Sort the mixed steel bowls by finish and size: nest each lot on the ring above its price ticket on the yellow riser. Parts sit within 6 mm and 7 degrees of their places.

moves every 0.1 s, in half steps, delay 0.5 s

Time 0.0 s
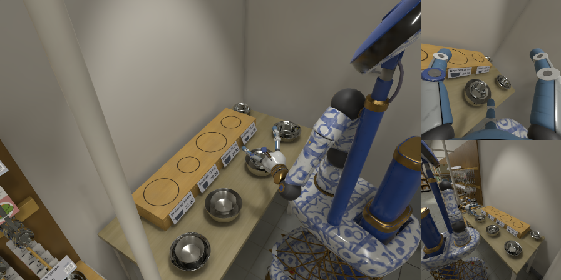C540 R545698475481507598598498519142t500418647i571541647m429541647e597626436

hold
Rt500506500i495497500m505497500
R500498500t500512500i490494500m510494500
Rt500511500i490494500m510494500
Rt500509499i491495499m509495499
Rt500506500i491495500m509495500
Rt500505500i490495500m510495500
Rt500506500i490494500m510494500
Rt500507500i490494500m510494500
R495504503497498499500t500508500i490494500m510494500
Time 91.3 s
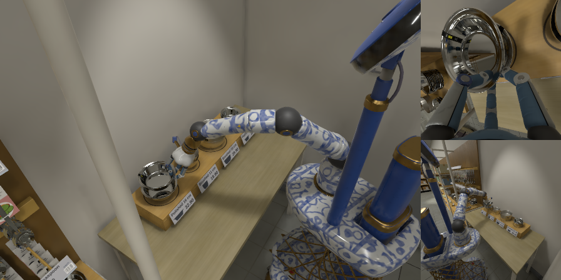C540 R450727470450586497586550505005t500497645i512508648m489508648e556648448

R500522500
R502514499
R500506500500500500500
hold
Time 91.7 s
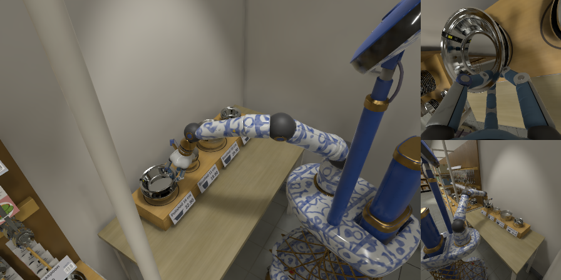C540 R450732470460592498592540505005t500497645i512508648m489508648e551655448

hold
hold
R502500499t500508495i499499499m501499499
Rt500499500i499500500m501500500
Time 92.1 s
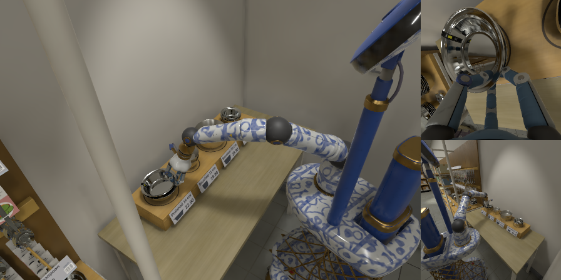C540 R450738470462593498593538505005t500497645i512508648m489508648e549658448

Ri501500500m499500500
Rt500498500i502500500m498500500
Rt500499500i503500500m497500500
Rt500498500i503501500m497501500
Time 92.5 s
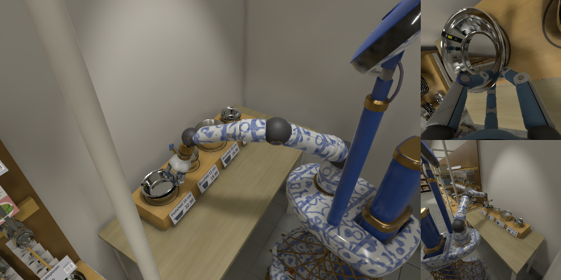C540 R450738470463593498593537505005t500497645i512508648m489508648e549658449

Rt500488500i508503499m492503499
Rt500482501i514506499m486506499
Rt500484501i515507499m485506499
Ri513506499m487505499
Rm493503499
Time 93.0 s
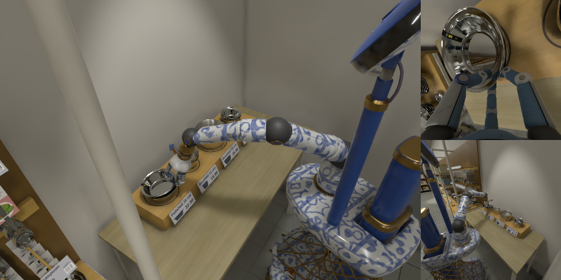C540 R450738470463593498593537505010t500493646i513509648m487510648e549658448

Ri504502500m502499500
Ri497498501m506498501
Ri494497501m506497501
Rm505497500
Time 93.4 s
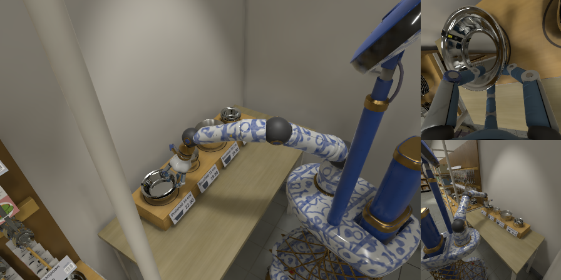C540 R450738470463593498593538505035t500478646i523513646m477513646e549658448

Ri496498500
Ri497498500m503498500
Ri497499500
hold
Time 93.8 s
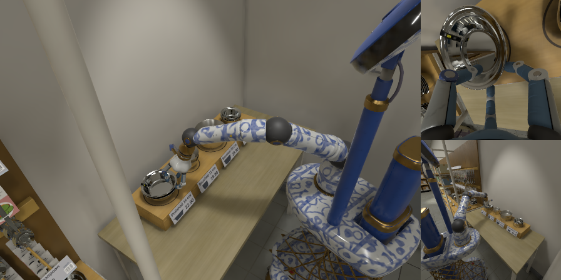C540 R450738470463593498593537505045t500475647i530517646m473516646e549658448

hold
Ri498499499
R498498501m501499499
hold
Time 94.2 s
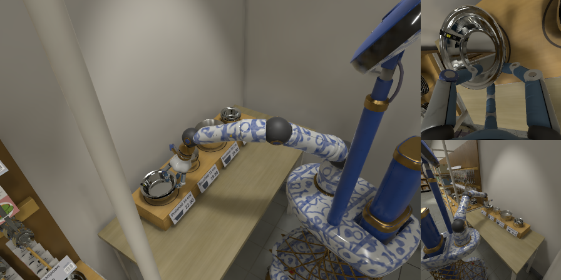C540 R450738470463593498593537505038t500475647i525514647m477514647e549658448

R501496502
R503496501i501500500
R503496501m500499500
R507496500m499500500
R512496500
R514496501
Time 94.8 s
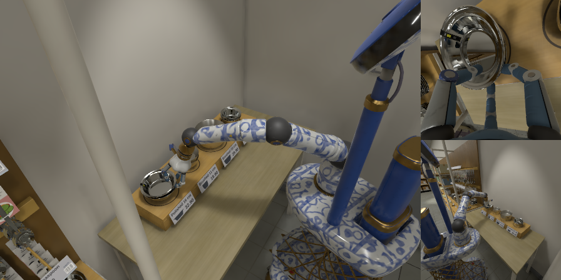C540 R450738470463593498593537505036t500475647i523514646m478513647e549658448

R517498501
R515498502i499499500
Ri498499500
R503498501
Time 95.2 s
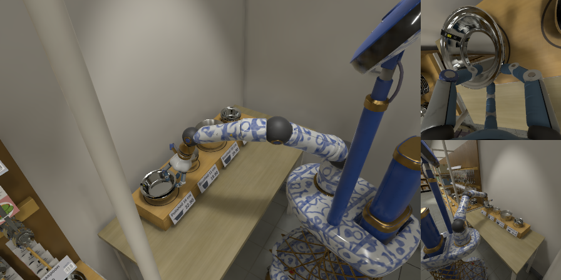C540 R451737470463593498593537505037t500475647i524514646m478513646e550657448

hold
hold
R504484500
R512468500
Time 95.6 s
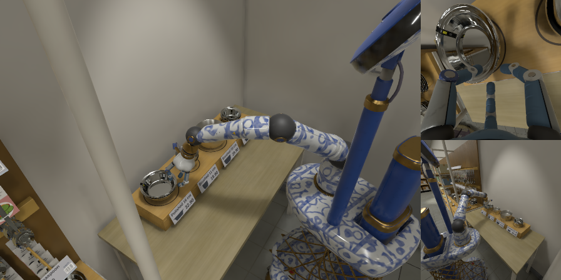C540 R454737470462593498592538505037t500475647i524514646m477513646e552654448

R527450502
R542440503500500504500
R560442503499500510500
R576450506499500514500
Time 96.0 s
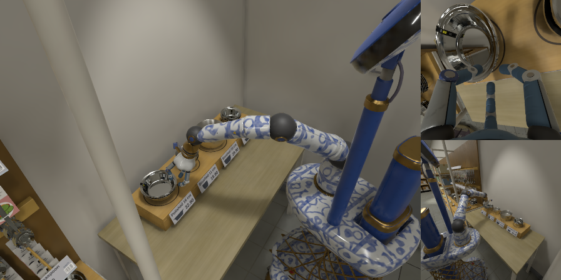C540 R454736470463593498593537505036t500475647i522513646m477513646e552654448

R583454506499500514500
R584456508499500514500
R580458508499500514500
R573462505499500514500
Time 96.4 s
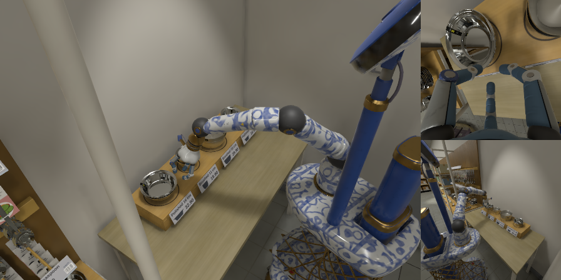C540 R463724471459591498591542505036t500475647i522513646m477513646e563642447

R556470504499500510500
R537480503500500504500
R517492501
R505498501500500500500
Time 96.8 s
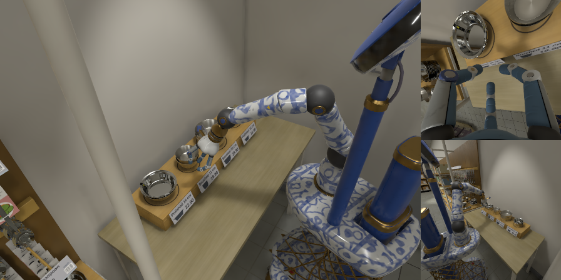C540 R479715472449586497586551505036t500475647i522513646m477513646e579629450

hold
hold
hold
hold
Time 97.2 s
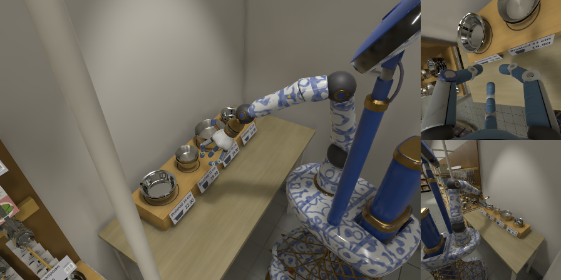C540 R490709472443582497582557505036t500475647i522513646m477513646e596622456

hold
hold
hold
hold
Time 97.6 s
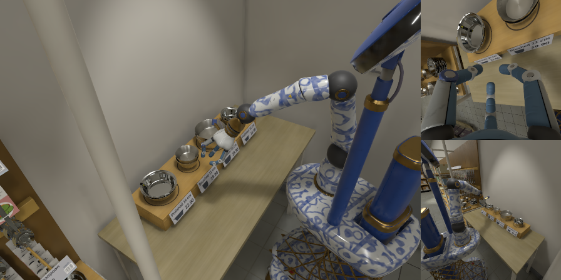C540 R490709473443582496582557505036t500475647i522513646m477513646e597622456

hold
hold
hold
hold
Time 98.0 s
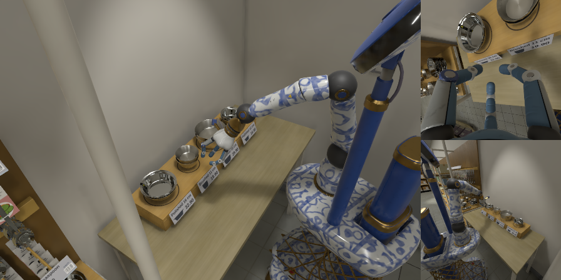C540 R490709473443582497582557505036t500475647i522513646m477513646e597622456

hold
hold
hold
hold
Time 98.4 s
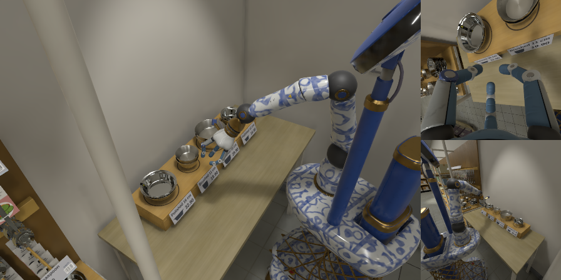C540 R490709473443582497582557505036t500475647i522513646m477513646e597622456

done
